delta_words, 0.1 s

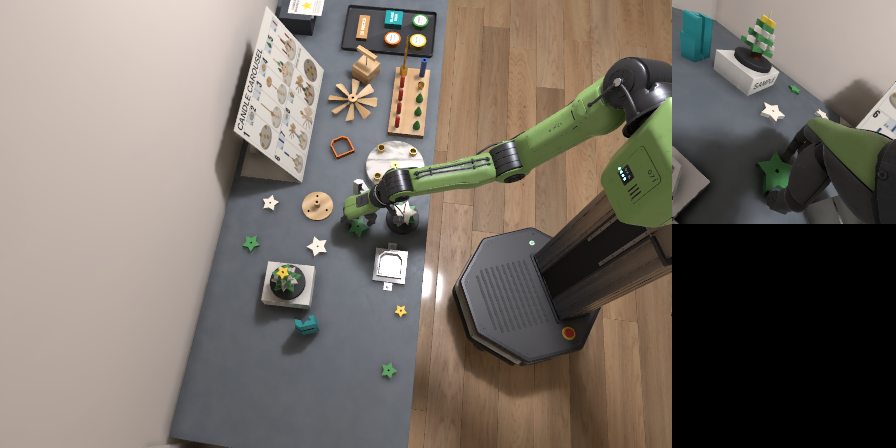R 9 1348 538, 0 100 -4, -100 0 -2, 32, tips 15 14 124, 15 79 125, 6 44 74, -10 40 66. Base. Camera 2164, -4 93 37, 100 4 0

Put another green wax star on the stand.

R right 0 tipaway 0 close 3t500504500i500496500m500500500r500500500 B500500500
